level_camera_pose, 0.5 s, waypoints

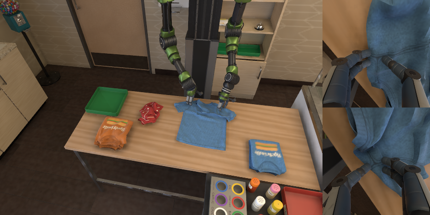R 156 1171 1145, -1 100 -2, -46 -3 -88, 22, tips 0 -20 146, 12 19 147, -12 19 147. L 374 1170 1073, 2 100 2, -68 3 -73, 21, tips 0 20 146, 12 -19 147, -12 -18 147. Base. Camera 1190, -4 73 68, 100 6 0
R539793536499600498454497412022t500500500i500500500m500500500 L594793518502600502432503427021t500500500i500500500m500500500 B500500500

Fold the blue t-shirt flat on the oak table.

R539793536499600498454497411000t500521491i500483494m500484494 L594793518502600502432503427000t500481492i500515495m500515495
